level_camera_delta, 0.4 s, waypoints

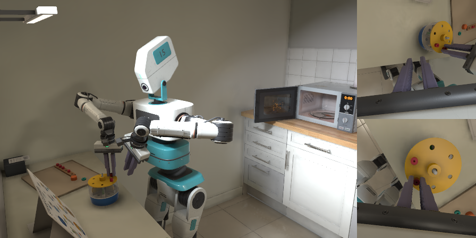R -355 652 1342, 0 100 0, -100 0 4, 16. L -234 555 1171, -34 86 37, -59 -50 63, 20. Base. Camera 778, -1 27 96, 100 3 0

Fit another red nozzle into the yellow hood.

R500513500500500500485 L499501499500500500500 B500500500
